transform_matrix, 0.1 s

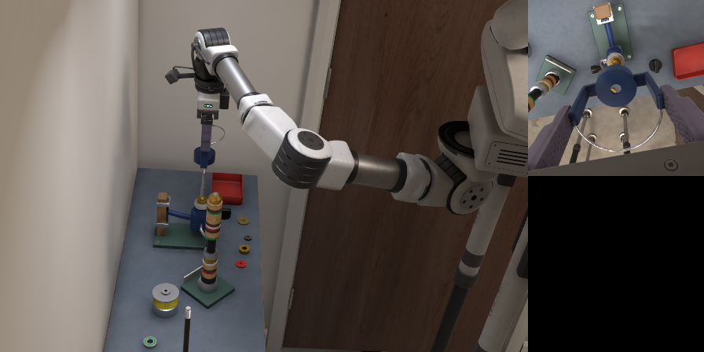R 787 -129 306, 0 0 -100, 18 -98 0, 87. Camera 544 1287 1189, 6 -82 -56, -98 -14 10
matrix: 0.984 0.176 -0.002 0.787 0.176 -0.984 0.003 -0.129 -0.001 -0.003 -1.000 0.306; gripper: 0.087

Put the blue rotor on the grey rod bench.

matrix: 0.984 0.177 -0.002 0.794 0.177 -0.984 0.003 -0.143 -0.002 -0.004 -1.000 0.325; gripper: 0.077
